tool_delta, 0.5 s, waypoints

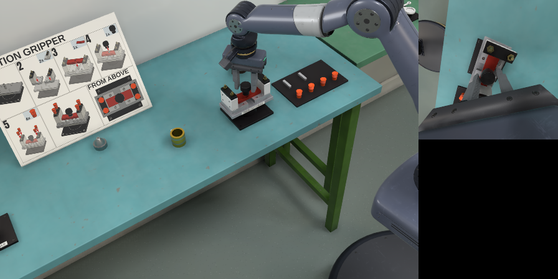R 23 927 1063, 0 100 0, -94 0 35, 38. Base. Camera 1030, -6 73 68, 100 9 0

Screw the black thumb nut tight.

R500500500500500375500 B500500500
